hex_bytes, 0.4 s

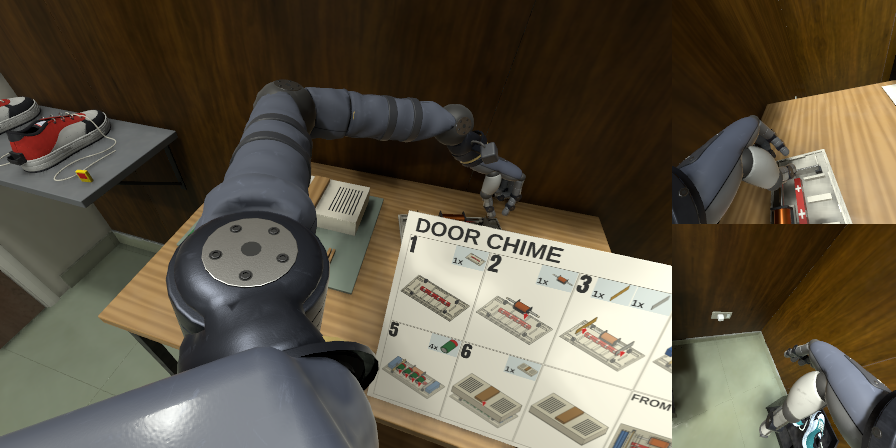R 623 209 -84, 0 100 0, 93 0 36, 96, tips 15 -12 123, 21 106 124, 4 106 125, -13 107 122, -28 104 102. L 346 464 502, 13 96 -25, -98 10 -15, 5, tips 15 -32 124, 16 -61 126, 7 -43 74, -10 -40 66, -21 -39 59. Head 69 45. Camera 1330, 0 71 71, 100 0 0

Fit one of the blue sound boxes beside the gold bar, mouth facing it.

8018008008008008000008008008008008008008008008008008008008008008007EF8167FB800800800F20800800800800800800800800800800800800800800800800800
